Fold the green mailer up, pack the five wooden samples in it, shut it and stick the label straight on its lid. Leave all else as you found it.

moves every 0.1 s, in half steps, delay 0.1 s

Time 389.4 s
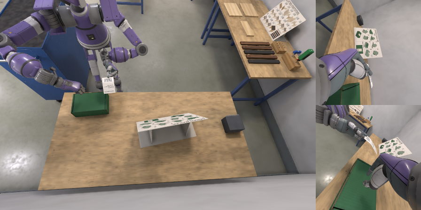C563 R382716379506600500600494504008t515530624i515563625m506543574r490540566e295654413 L427706406482479404408469524000t508450621i518457623m506456574r490459566e479710482

B499494501
B499496501
hold
hold
hold
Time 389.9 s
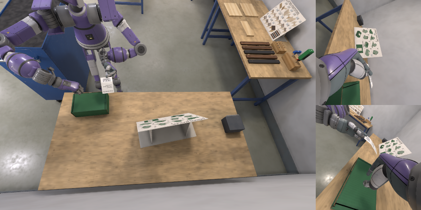C563 R380716379506600500600494505008t515530624i515563625m506543574r490540566e293654412 L425706406482479404408469524000t508450621i518457623m506456574r490459566e477710482

hold
hold
R491500486500502500500 L494500496
R483500470500506500500 L487502492502500499500
R472500453500510500500 L476504485504502499500
R463500439500512500500 L467504480504502499500
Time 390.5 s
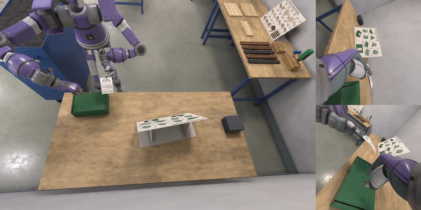C563 R379716375506600500600494503008t515530624i515563625m506543574r490540566e292655413 L424707405482479404408469524000t508450621i518457623m506456574r490459566e475711481

R458500432500514500500 L456504473506502498500
R462500435500514500500 L450506469508502497500e452528479
R471500449501510502500 L448506468506504498500
R478500463501508502500 L449508470506504498500
R489500481 L448508468508502497500
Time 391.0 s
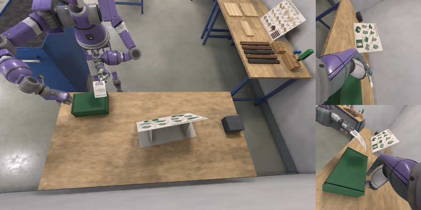C563 R369716359505600500599495491008t515530624i515563625m506543574r490540566e293657412 L411708398479485403408470524000t508450621i518457623m506456574r490459566e464717475

L445508467508502497500
L445506467506504498500e453502464
R500500500 L448506468508504497500e455498465
L449508470508504497500e454500472
L452510473506504498500e458500477
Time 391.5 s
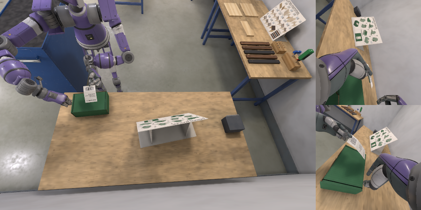C563 R367716357505600500599495489008t515530624i515563625m506543574r490540566e294657412 L397711389477491403408471525000t508450621i518457623m506456574r490459566e451719466

L461514476506502498500
L472518480508502499500
L483524487508502499500
L489526493506500500500
L497526497504500501500
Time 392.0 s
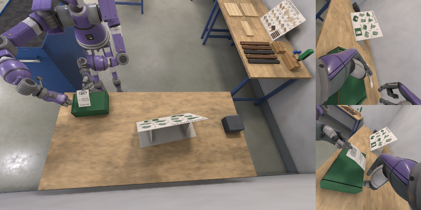C563 R367716357505600500599495489008t515530624i515563625m506543574r490540566e294657412 L387715383475497403408470525000t508450621i518457623m506456574r490459566e442719462

L499522498504500501500
L501518497
L499510498503502501500
L500506500
hold
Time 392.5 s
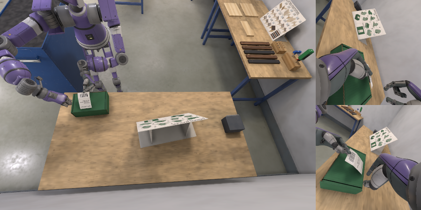C563 R367716357505600500599495489008t515530624i515563625m506543574r490540566e294657412 L387720382475500403408469524000t508450621i518457623m506456574r490459566e441720463

hold
hold
R507504502 L502498499505502502500e504494494
R516506503 L502498499508504505500e509494495
R527512505e514496493 L501500497510502505500
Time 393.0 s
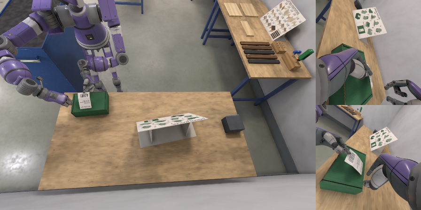C563 R368716357505600500599495489008t515530624i515563625m506543574r490540566e294657412 L387721382473503404409467524000t508450621i518457623m506456574r490459566e441720463

R536514506 L501506497511500502500
R538514505 L501508502511500502500
R536514506 L498512507511500502500
R529512504 L498516507511500500500
R521510505 L498516505509500501500
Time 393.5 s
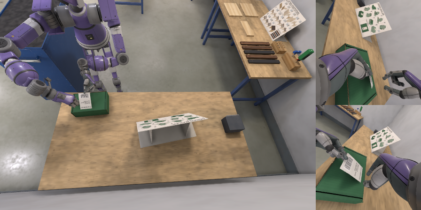C563 R378720358505600500599495489008t515530624i515563625m506543574r490540566e299658409 L387723383473512405410463521000t508450621i518457623m506456574r490459566e442720463

R510506503499502498500 L499516504
L499512504
hold
L500502500
hold
